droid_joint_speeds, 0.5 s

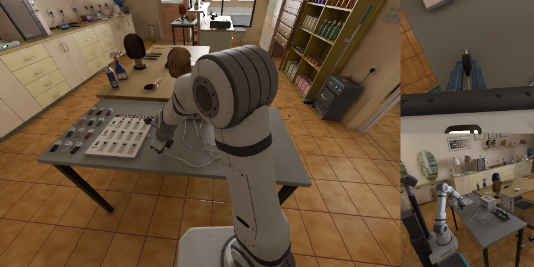R joints -34 21 116 22 27 -49, 476 321 52, 16 31 -94, 90 -44 0, 13. Torso joints 353. Base. Camera 6 147 609, 72 -2 -69, -3 -100 0

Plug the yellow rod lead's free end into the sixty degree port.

[0.09, 0.09, -0.28, -0.46, 0.08, 0.99, 1.00, 0.000, 0.000, 0.000, 0.000]
